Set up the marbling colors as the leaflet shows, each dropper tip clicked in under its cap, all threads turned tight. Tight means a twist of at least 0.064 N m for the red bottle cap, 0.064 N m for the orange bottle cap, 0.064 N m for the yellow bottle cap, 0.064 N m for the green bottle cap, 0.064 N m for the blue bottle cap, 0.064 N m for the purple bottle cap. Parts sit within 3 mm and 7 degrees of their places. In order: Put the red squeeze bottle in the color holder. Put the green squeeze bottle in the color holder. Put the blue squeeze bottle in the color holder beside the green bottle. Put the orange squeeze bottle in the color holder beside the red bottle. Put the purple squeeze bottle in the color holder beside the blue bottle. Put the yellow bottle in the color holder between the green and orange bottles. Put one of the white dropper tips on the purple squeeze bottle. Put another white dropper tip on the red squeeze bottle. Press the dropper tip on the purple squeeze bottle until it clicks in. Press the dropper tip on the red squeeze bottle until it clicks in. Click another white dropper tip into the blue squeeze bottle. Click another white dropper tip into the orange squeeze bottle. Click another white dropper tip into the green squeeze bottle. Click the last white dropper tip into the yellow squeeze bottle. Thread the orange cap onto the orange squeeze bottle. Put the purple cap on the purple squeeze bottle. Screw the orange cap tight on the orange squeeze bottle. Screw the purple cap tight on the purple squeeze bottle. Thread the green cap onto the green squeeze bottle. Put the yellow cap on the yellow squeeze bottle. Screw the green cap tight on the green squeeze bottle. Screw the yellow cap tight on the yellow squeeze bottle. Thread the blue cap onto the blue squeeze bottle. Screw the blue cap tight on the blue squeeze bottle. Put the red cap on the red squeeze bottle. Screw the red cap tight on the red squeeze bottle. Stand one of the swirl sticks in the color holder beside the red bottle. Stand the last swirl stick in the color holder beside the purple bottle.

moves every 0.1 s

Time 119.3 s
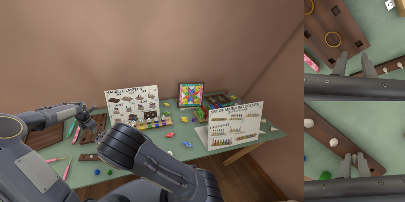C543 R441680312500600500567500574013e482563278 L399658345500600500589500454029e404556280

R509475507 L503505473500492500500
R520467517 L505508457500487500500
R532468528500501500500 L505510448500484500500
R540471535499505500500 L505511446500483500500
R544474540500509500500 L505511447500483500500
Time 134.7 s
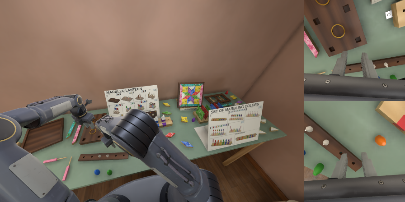C543 R444662323501600501563499578029e491556283 L399646345500600499597500476029e408551276

R457510466499479501500
R467507473500483501500
R477505481500489501500
R489502491500495500500
R497500496500498500500
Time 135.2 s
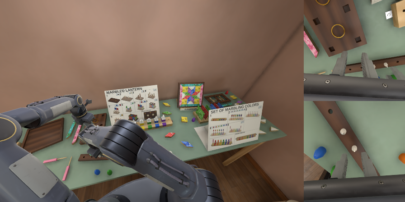C543 R428666312501600500541499591029e484562280 L399646345500600499597500476029e408551276

hold
hold
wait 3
L502499500
hold
L502499499
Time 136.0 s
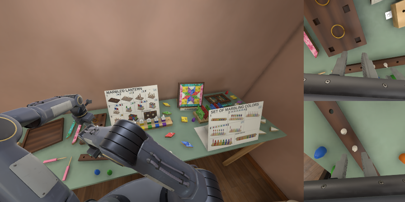C543 R428666311500600500541499591029e484562279 L399646345500600499597500476029e408551276

hold
hold
R501508500
R501517500
R502523500e490513502
R502525500e490514502
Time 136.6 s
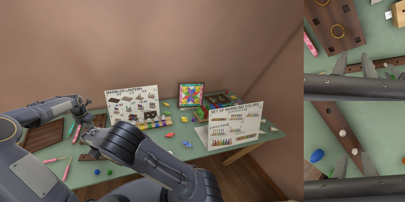C543 R428672311500600500541500591029e481565280 L399646345500600499597500476029e408551276

R502522500e492513503
R501516500e494510504
R501509499e496506502
hold
hold
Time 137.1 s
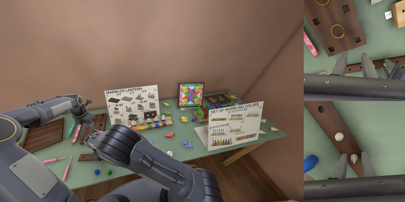C543 R428680312500600500541500591028e479569281 L399646345500600499597500476029e408551276

R501500499500500500472
hold
hold
hold
hold
hold
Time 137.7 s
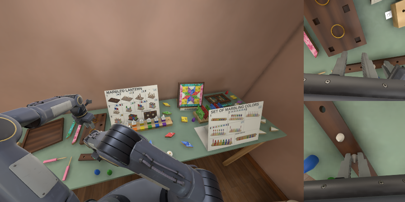C543 R428680312500600500541500591013e479569281 L399646345500600499597500476029e408551276

hold
hold
hold
R504488502
R508476506
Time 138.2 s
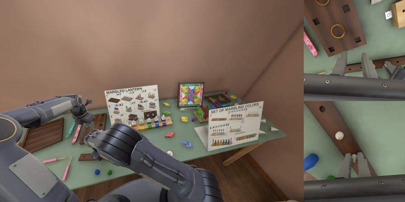C543 R429677312500600500541500591013e480568281 L399646345500600499597500476029e408551276

R519468515
R531467525500501500500 L502499498
R539471534500505500500 L506504491500499500500
R543475538500510500500 L510510481500498500500
R545479538500515500500 L514516470500497501500
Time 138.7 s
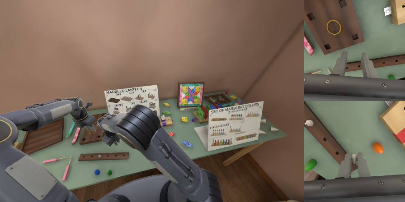C543 R446662328500600500550500587013e492556287 L402649340500600499598500478029e408550274

R546481539500518500500e522488512 L517520462501496501500
R546483539500521500500 L521524457501495500500
R545484540500523500500 L521525455500495500500
R546486542500524499500 L520524457500495500500
R546487542500524499500 L518521462500496500500
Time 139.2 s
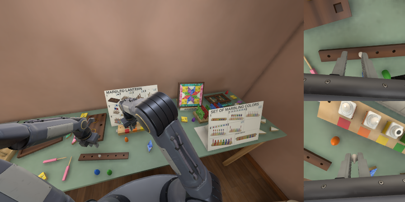C543 R467654347500600500577500564013e504551294 L410660320500600500599500486029e410545266

R547488542500524500500 L515516470500497500500
R547491541501525500500 L511511479500498500500
R544495539501524500500 L506505489
R539500536501522500500e505509519
R529505526500517500500
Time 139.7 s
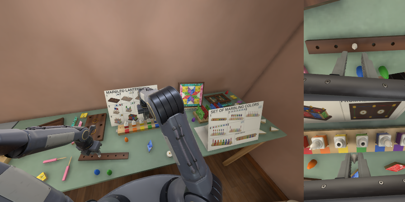C543 R491651370500600500597500523013e510553304 L415666311500600500599500489029e411544264

R519508517500512500500
R510506508500507500500
hold
hold
hold
hold
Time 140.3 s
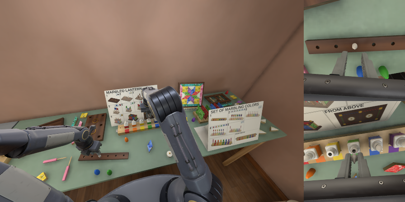C543 R495653373500600500599500514013e511555307 L415666311500600500599500489029e411544264

L501508500
L501517500
L501524500
L501525500500499500500
L501521500
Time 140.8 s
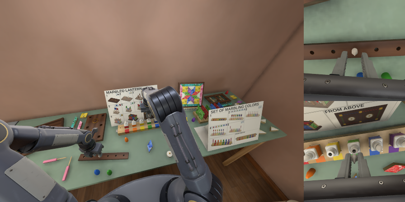C543 R495653373500600500599500514013e511555307 L415675311500600500599500489029e410548272

L501516499500500500500
L501508499
hold
hold
L501499499500500500471
hold
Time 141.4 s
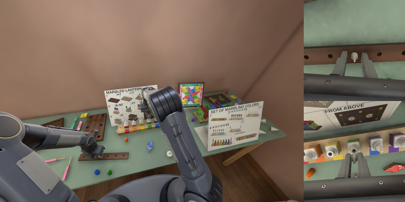C543 R495653373500600500599500514013e511555307 L415679311500600500599500489029e409550276

hold
hold
hold
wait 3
R501500500
R501502500
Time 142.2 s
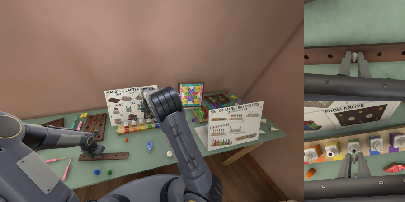C543 R495653373500600500599500514013e511555307 L415679311500600500599500489013e409550276

R501504500
R500504499
R500503499
R501503499
R501504499
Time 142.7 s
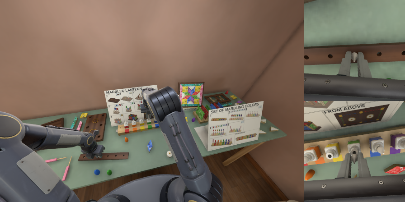C543 R495655373500600500599500514013e510556308 L415679311500600500599500489013e409550276

R501505499
R501505499
R501504500
R501504500
R501504499
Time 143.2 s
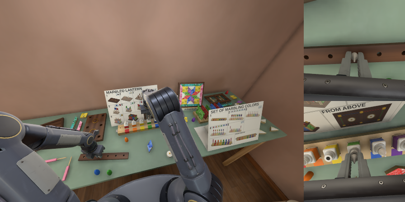C543 R495658374500600500599500514013e510557309 L415679311500600500599500489013e409550276

R501505499
R501506499
R501507499
R501508499
R501509499
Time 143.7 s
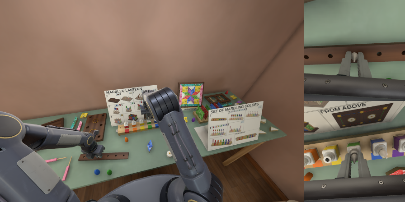C543 R495660374500600500599500514013e510558310 L415679311500600500599500489013e409550277

R501510499
R501500499
hold
hold
hold
hold
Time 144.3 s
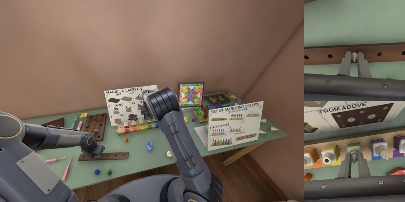C543 R495660374500600500599500514013e510558310 L415679311500600500599500489013e409550277

hold
R501500499500500500516
hold
hold
hold
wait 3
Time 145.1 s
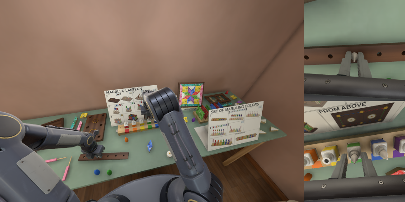C543 R495661373500600500599500514029e510558310 L415679311500600500599500489013e409550276

hold
hold
R501486499 L504488500
R503474499 L508476503
R510467498 L521470510
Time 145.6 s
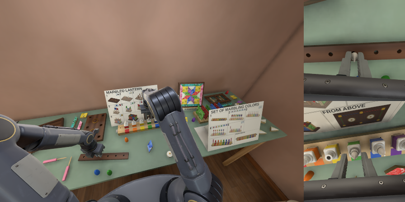C543 R495655373500600500599500514029e511556308 L416674312500600500599500489013e411548273

R519469498 L535470518
R533477498 L545470524
R545486498 L547472526500501500500
R553494497 L548475528500502500500
R552497497e523491499 L549478532500504500500
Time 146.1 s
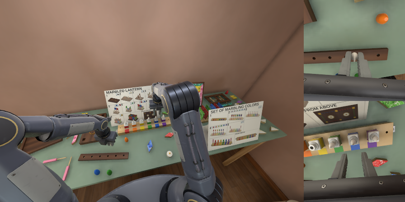C543 R510645373500600500599500514029e523548305 L435661323500600500599500488013e420544274

R542500497 L548482535500506500500
R529500498 L547485538500508499500
R515500498 L546489540500509499500
R505499498 L544492542501511500500
L543494544501512500500
